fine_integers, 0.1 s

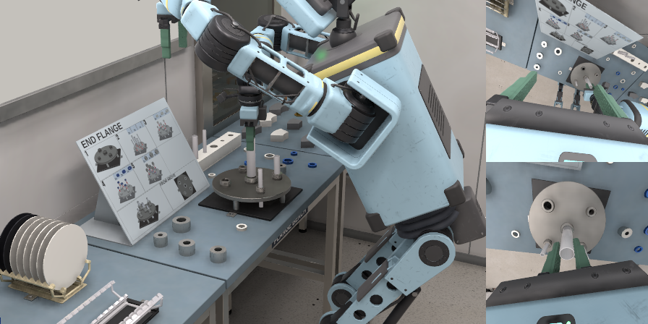R 370 -40 169, -1 1 -100, 15 -99 -1, 24. L 520 141 481, 0 0 -100, 0 -100 0, 110. Base. Camera -121 1867 908, 24 -90 -37, -97 -26 -1
37037,-3977,16859,-31267,-2354,126,2425,52037,14139,48084,31411,-8,45,11000,0,0,0

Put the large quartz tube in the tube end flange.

37024,-3982,15448,-31264,-2357,118,2037,52024,14144,48096,31410,-7,47,11000,-19,-8,1
